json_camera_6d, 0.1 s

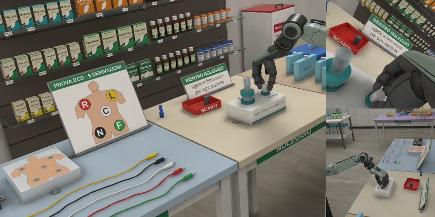R 390 -90 1437, 12 92 37, -50 -27 82, 20, tips 19 35 149, 30 74 150, 8 74 150, -14 52 68. Base. Camera 1452, -12 -92 -37
{"arm": {"position": [0.390, -0.090, 1.437], "rotation": [-0.855, 0.288, -0.431, -0.504, -0.265, 0.822], "gripper": 0.020, "thumb": [0.019, 0.035, 0.149], "index": [0.030, 0.074, 0.150], "middle": [0.008, 0.074, 0.150], "ring": [-0.014, 0.052, 0.068]}, "base": [0.000, 0.000, 0.000]}

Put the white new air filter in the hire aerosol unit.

{"arm": {"position": [0.388, -0.101, 1.433], "rotation": [-0.865, 0.283, -0.414, -0.486, -0.271, 0.831], "gripper": 0.035, "thumb": [0.019, 0.027, 0.149], "index": [0.030, 0.084, 0.150], "middle": [0.008, 0.082, 0.150], "ring": [-0.014, 0.051, 0.072]}, "base": [0.000, 0.000, 0.000]}
